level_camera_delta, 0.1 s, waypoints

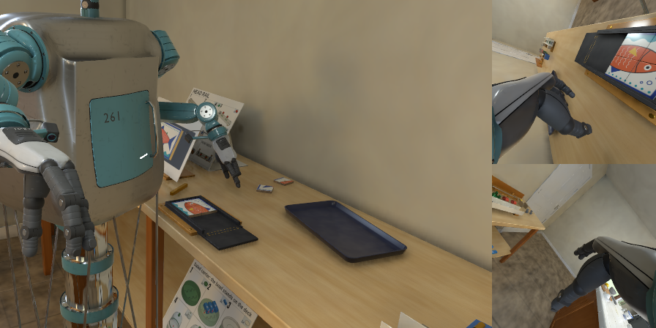R -189 239 443, 23 91 -35, 72 -40 -56, 96, tips 15 -12 123, 21 106 124, 4 106 125. L -11 479 1379, 30 94 17, -45 -2 89, 45, tips 15 -6 125, 15 -88 125, 7 -44 74. Base. Camera 572, 2 29 96, 100 -7 0

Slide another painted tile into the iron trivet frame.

R501500501t500500500i500500500 L545502549500501500500t500501500i500500500m500500500 B500500500
